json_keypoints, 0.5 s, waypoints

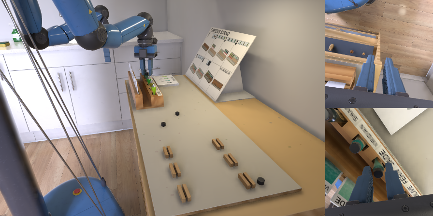R 493 8 101, 0 0 -100, 66 -75 0, 25. L 404 265 134, 0 -1 -100, 37 93 -1, 19. Base. Camera -3 -861 387, 50 75 -43, 83 -56 -3
{"right": {"points": [493.2, 7.4, 220.8, 478.1, 24.7, 100.9, 507.8, -9.0, 100.7]}, "left": {"points": [404.3, 266.3, 253.9, 411.5, 282.7, 133.7, 397.2, 246.6, 134.2]}, "base": [0.0, 0.0, 0.000]}

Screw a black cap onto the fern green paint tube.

{"right": {"points": [490.4, -9.6, 246.4, 472.2, 4.1, 126.5, 507.9, -22.6, 126.4]}, "left": {"points": [404.5, 266.3, 253.9, 411.5, 282.7, 133.6, 397.3, 246.6, 134.1]}, "base": [-0.1, 0.0, 0.000]}
